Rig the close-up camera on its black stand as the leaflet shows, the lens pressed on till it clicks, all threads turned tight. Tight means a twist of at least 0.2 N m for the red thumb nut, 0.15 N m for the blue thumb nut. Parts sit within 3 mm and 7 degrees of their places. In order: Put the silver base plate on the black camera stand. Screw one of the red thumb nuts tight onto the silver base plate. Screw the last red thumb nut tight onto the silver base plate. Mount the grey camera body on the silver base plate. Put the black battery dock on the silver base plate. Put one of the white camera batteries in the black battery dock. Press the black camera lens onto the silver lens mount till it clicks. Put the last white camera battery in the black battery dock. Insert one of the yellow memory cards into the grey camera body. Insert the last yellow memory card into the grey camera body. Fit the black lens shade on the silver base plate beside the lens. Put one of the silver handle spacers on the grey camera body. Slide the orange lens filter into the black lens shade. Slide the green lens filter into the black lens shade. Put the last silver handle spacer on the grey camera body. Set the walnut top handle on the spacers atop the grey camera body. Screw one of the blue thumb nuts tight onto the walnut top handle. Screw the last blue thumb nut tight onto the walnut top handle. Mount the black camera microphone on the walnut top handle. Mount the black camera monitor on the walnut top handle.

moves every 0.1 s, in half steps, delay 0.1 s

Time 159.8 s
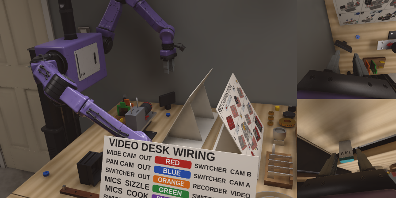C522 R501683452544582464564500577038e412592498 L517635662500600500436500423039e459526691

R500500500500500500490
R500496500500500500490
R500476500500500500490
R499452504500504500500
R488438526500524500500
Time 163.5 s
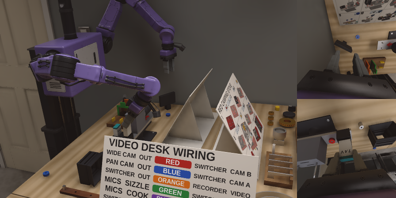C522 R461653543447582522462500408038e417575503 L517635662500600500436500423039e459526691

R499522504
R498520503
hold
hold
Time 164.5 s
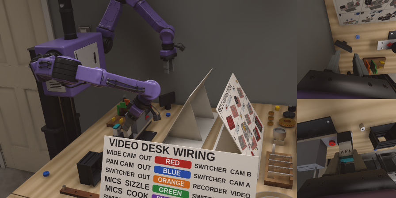C522 R461656543447582522462500407038e418577504 L517635662500600500436500423039e459526691

hold
R500510500
R500520500
R500526500
R500524500
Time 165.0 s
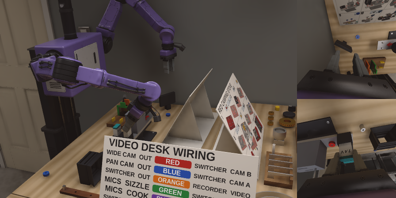C522 R461659543447582522462500407038e419578504 L517635662500600500436500423039e459526691

hold
R500508500
hold
hold
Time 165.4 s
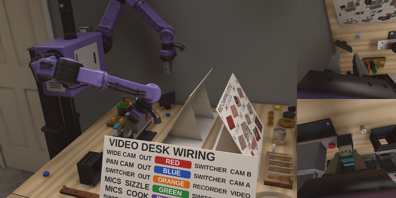C522 R461660543447582522462500407038e419579504 L517635662500600500436500423039e459526691

R498508499500500500500
hold
R498508499498500499517
hold
hold
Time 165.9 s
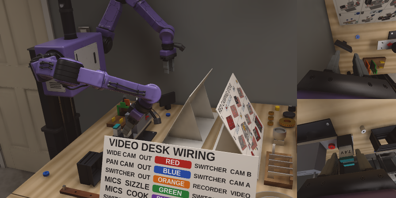C522 R460661543447582521462500407055e419579504 L517635662500600500436500423039e459526691

hold
R499490502
R499474502
R500452500
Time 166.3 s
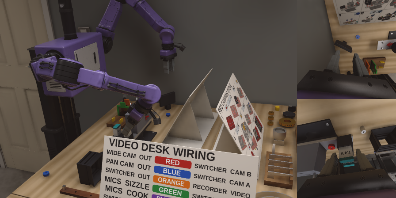C522 R460660543447582521462500407055e419578504 L517635662500600500436500423039e459526691

R501432496
R494422478497500490500
R486424446492500478500
R477432416485500463500
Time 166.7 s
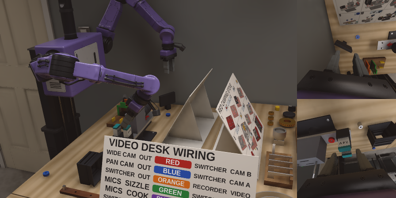C522 R460648540451585520462500407055e413572501 L517635662500600500436500423039e459526691

R471440397483500456500
R472444389481500452500
R473446388480500454500
R474448394482500455500
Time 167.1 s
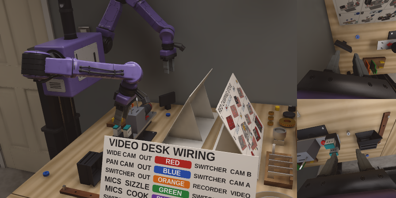C522 R456640525472595512462501407055e396568495 L517635662500600500436500423039e459526691

R476452400482500458500
R479470416484500465500
R484500436487500475500
R491520460491500485500
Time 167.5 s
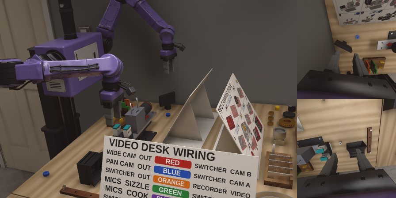C522 R451633508497600502462501408055e371574491 L517635662500600500436500423039e459526691

hold
R501510493
hold
hold
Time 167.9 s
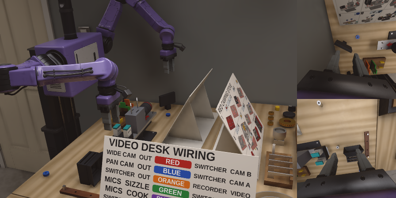C522 R451635505500600500462500408055e368576491 L517635662500600500436500423039e459526691

hold
B499500500
B492500500
B479500500
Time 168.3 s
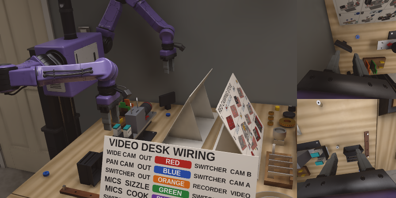C522 R451635505499600500462500408055e368576491 L517635662500600500436500423039e459526691

B463500500
B449500500
B440500500
B437500500
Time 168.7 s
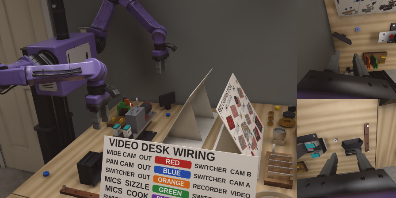C522 R433635513499600500462499408055e351576499 L500635670500600500436500423039e441526698

B439500500
B446500500
B458500500
B472500500
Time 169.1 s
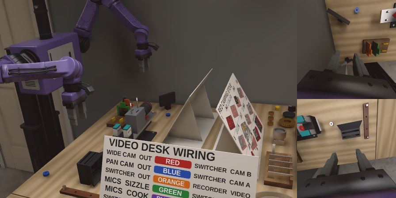C522 R412635522500600499462499408055e331576507 L479635678501600500436500423039e421526707

hold
hold
hold
hold
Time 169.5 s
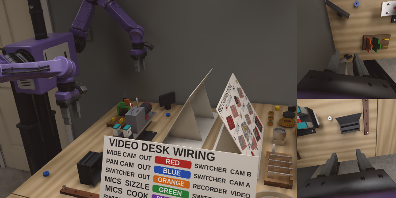C522 R410635522500600500462499408055e328576509 L477635679500600500436500423039e418526708

hold
hold
hold
hold
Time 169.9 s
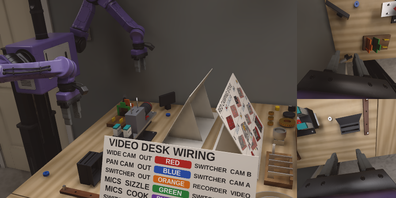C522 R410635523500600500462499408055e328576509 L476635680500600500436500423039e418526708

hold
hold
hold
L496496499500502500489
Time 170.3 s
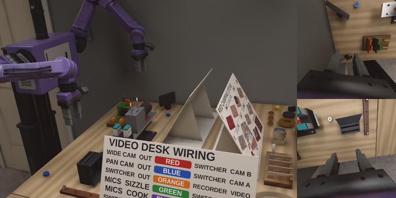C522 R410635522499600500462499408055e328576509 L477635679500600500436500423039e418526708

L492486491500508500500
L482480478500516500500
L464500455500534500500
L445530434500550500500
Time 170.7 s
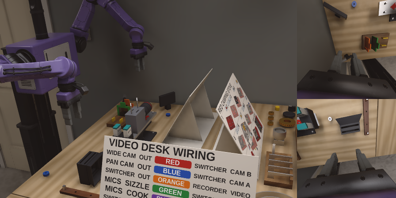C522 R410635523499600500462499408055e328576509 L475633677500600500432500427028e417526708

L431558419500562500500e523506470
L426568412500566500500e532508456
L426572409500566500500e536512444
L426572409499566502500e539516439
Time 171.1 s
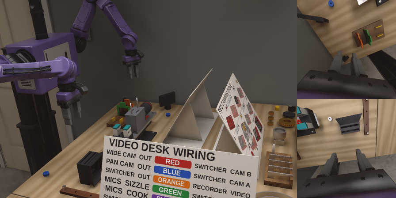C522 R410635523499600500462499408055e328576509 L463643663501600501409501459028e421526702

L425572411499566502500
L425570411499568502500
L425570411497568500500
L428570411497568500500e529532401
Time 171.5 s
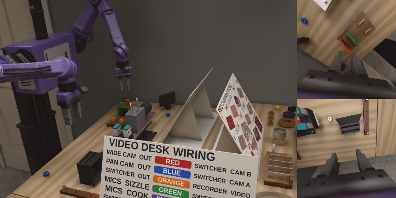C522 R410635523499600500462499408055e328576509 L450655648500600501400500496028e427530689

L428570411497566500500
L430570415500564500500
L436568422500556500500
L448568439500546500500
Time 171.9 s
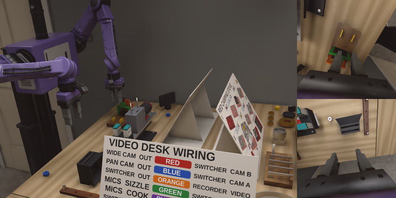C522 R410635522500600500462499408055e328576509 L438667634500600501405500532028e430537671

L468562460497530500500
L484554482
L496536495
hold
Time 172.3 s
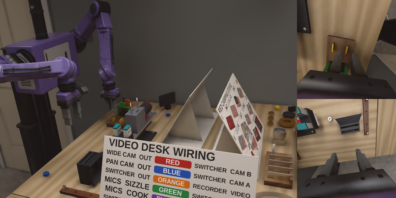C522 R410635522500600500462499408055e328576509 L434676629500600500411500545028e431543661

hold
hold
hold
L499518502
L499536502
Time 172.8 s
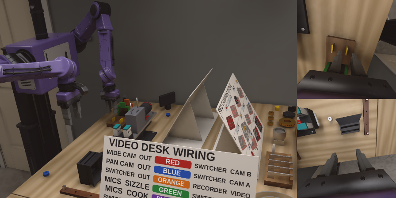C522 R410635522500600500462499408055e328576509 L434677629500600500410500545028e431544660

L499552502502500501500e500538457
L499554502e500540457
L500544500
L500532500
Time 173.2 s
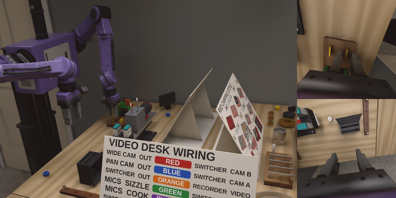C522 R410635522499600500462499408055e328576509 L434685629500600501410499545028e432550653

L502518501
hold
hold
hold
